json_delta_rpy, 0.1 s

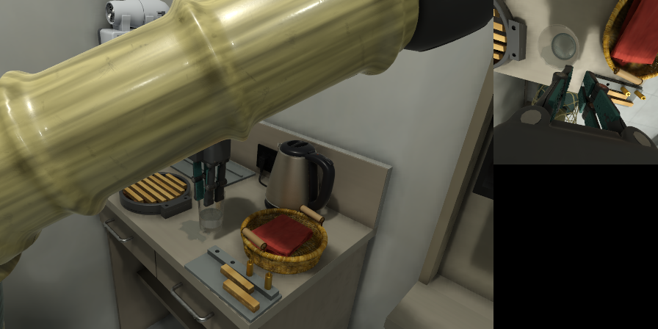R 593 16 134, 0 0 -100, 10 -100 0, 22. Base. Camera 202 -564 528, 59 69 -42, 77 -63 5

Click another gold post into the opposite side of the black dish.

{"arm": {"position": {"x": -1.2, "y": -27.2, "z": -4.4}}}
